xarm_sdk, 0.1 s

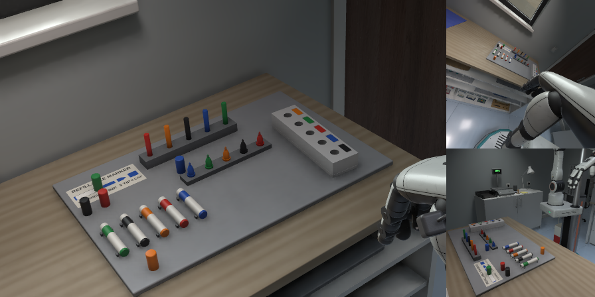R 115 413 292, 0 0 -100, 100 0 0, 136, tips 21 -15 175, 30 148 177, 6 149 178, -18 150 173, -40 147 146. Base. Camera -345 754 858, 80 -20 -56, -30 -95 -9
arm.set_servo_cartesian([114.9, 412.7, 292.5, -180.0, 0.1, 90.0])
arm.set_gripper_position(850)
arm.move_thumb(21.2, -15.5, 175.3)
arm.move_index(29.9, 148.4, 177.0)
arm.move_middle(5.6, 149.1, 178.0)
arm.move_ring(-17.8, 149.7, 172.7)
arm.move_little(-39.9, 147.0, 145.9)
base.move(0.0, 0.0, 0.0)

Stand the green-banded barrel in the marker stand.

arm.set_servo_cartesian([113.5, 411.0, 293.3, -180.0, 0.0, 90.0])
base.move(5.4, 7.5, 0.0)
